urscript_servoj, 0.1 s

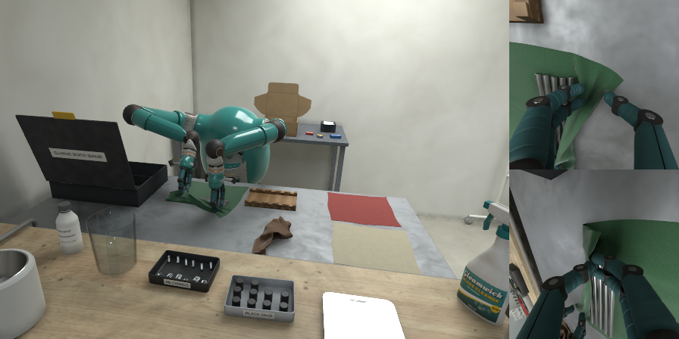R joints 127 61 -93 124 -117 75 97, 541 -96 37, 57 0 -82, -82 0 -57, 0, tips 0 -6 146, 12 5 147, -12 4 148. L joints 128 39 -96 58 -66 87 44, 620 78 31, -8 0 -100, 100 1 -8, 28, tips 0 23 145, 12 -22 146, -12 -22 146. Torso joints 371. Base. Camera 1723 395 621, -92 -15 -36, -17 99 3
servoj([2.2225, 1.0705, -1.6208, 2.1600, -2.0337, 1.3153, 1.6922]) # right
rq_move(255) # right
set_thumb([0.000, -0.006, 0.146]) # right
set_index([0.012, 0.005, 0.147]) # right
set_middle([-0.012, 0.004, 0.148]) # right
servoj([2.2404, 0.6753, -1.6815, 1.0094, -1.1464, 1.5130, 0.7661]) # left
rq_move(199) # left
set_thumb([0.000, 0.023, 0.145]) # left
set_index([0.012, -0.022, 0.146]) # left
set_middle([-0.012, -0.022, 0.146]) # left
set_torso([0.371])
set_base([0.000, 0.000, 0.0000])

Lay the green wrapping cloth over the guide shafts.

set_thumb([0.000, 0.012, 0.136]) # right
set_index([0.012, -0.010, 0.140]) # right
set_middle([-0.012, -0.011, 0.140]) # right
servoj([2.2294, 0.6856, -1.6834, 1.0259, -1.1543, 1.4948, 0.7687]) # left
rq_move(198) # left
